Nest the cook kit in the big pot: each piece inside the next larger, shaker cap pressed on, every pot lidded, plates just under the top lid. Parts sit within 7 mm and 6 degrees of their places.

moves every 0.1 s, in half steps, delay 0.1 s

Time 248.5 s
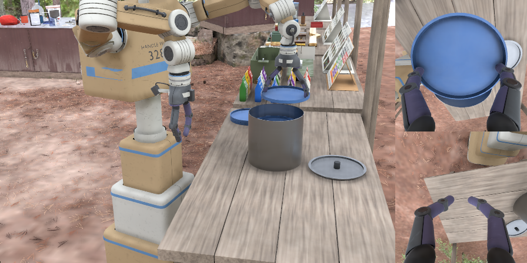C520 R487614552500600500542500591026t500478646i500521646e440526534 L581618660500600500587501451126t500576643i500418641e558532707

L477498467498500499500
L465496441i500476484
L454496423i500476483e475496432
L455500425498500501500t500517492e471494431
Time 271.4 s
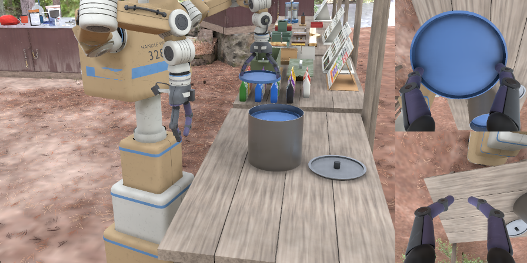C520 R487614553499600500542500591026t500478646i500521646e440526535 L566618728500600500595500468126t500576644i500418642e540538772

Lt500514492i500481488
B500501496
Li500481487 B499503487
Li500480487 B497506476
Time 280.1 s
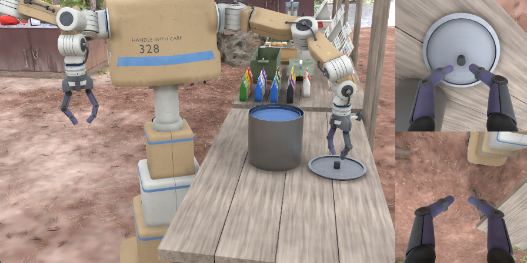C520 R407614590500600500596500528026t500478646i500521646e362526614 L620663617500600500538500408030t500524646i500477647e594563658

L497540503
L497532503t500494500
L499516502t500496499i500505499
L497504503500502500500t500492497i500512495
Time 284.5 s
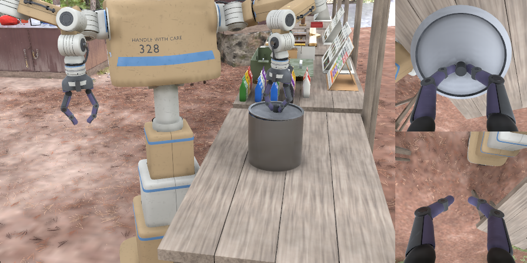C520 R407614590500600500596500528026t500478646i500521646e362526614 L568625638496600503579505439016t500516646i500483646e602536674

L495504505494500493500
Le497494495
hold
L498496501
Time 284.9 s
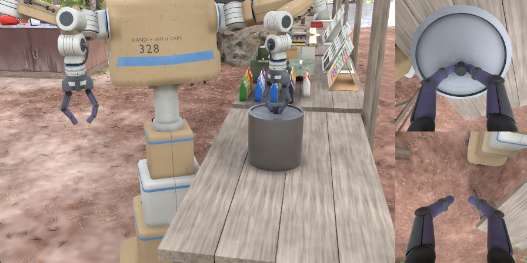C520 R407614590500600500596500528026t500478646i500521646e362526614 L568626638500600500579500438016t500516646i500483646e602536673

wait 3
L501498502
hold
L501498504
Lt500487495
hold
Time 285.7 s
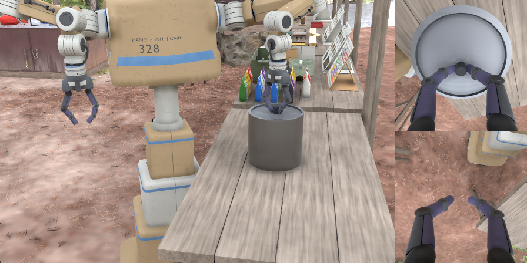C520 R407614590500600500596500528026t500478646i500521646e362526614 L568627638499600500579501438016t500516646i500483646e602536673

hold
Lt500494498i500510497
Lt500501500i500501500
L499496502t500502500i500498500
L499492502t500503500i500497500
L494472502
L487450499
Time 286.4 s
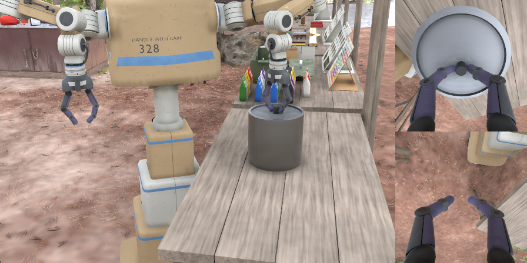C520 R407614590500600500596500528026t500478646i500521646e363526614 L568624638499600500579501439023t500520646i500481646e602535674

L468436496t500501500i500499500
L446432492t500501500i500499500e463440471
L425436483i500499500e446428454
L413446478t500501500i500499500e438436446
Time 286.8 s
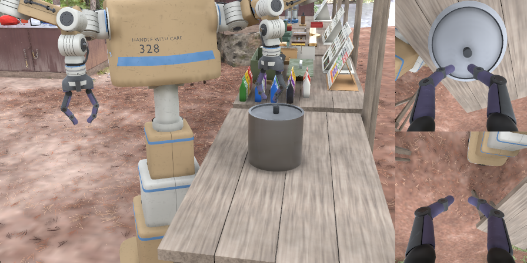C520 R407614590499600500596501528026t500478646i500521646e363526614 L560613636500600500579500438024t500521646i500480646e599528672

L407452486500500500500t500501500
L406454496
L414456511
L423460521
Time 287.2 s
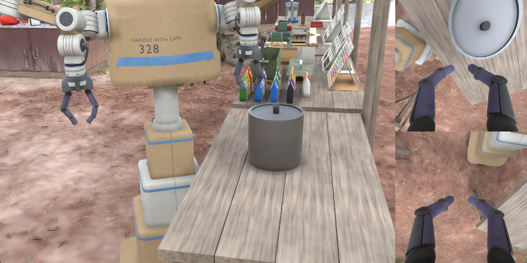C520 R407615590499600500596500528026t500478646i500521646e363526614 L540603634501600500579499439026t500522646i500479647e585515661

L442470524
L458478522
L478486512
hold
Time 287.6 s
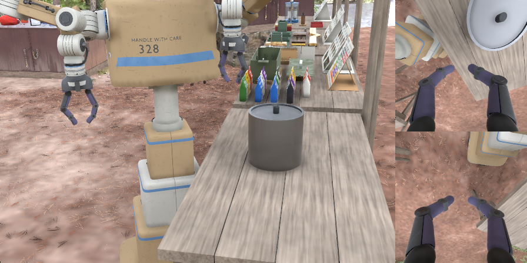C520 R407614590500600500596500528026t500478646i500521646e363526614 L529597638501600500579499438026t500522646i500479647e577509658

L501498502
hold
hold
hold
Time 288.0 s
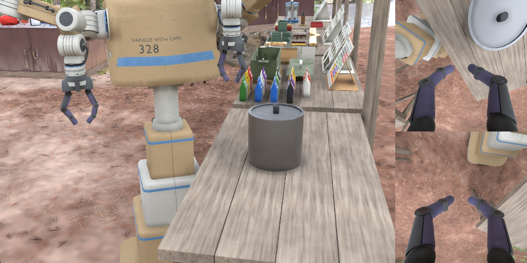C520 R407615590500600500596500528026t500478646i500521646e363526614 L529597638500600500579500438026t500522646i500479647e576509658

hold
hold
hold
hold
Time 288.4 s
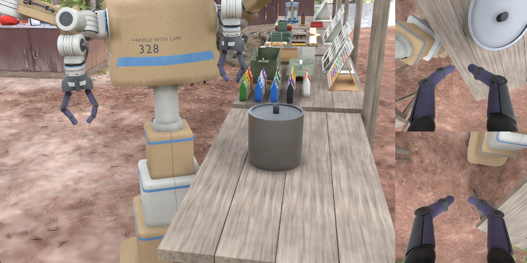C520 R407614590500600500596500528026t500478646i500521646e362526614 L529597638500600500579500438026t500522646i500479647e577509658

hold
hold
hold
hold
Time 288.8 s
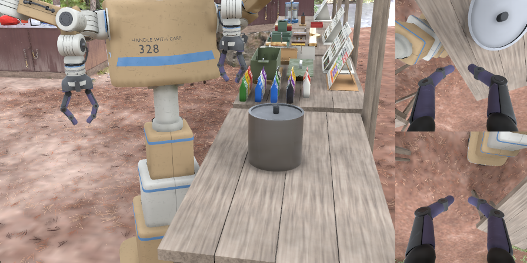C520 R407614590500600500596500528026t500478646i500521646e362526614 L529597638500600500579500438026t500522646i500479647e577509658

done
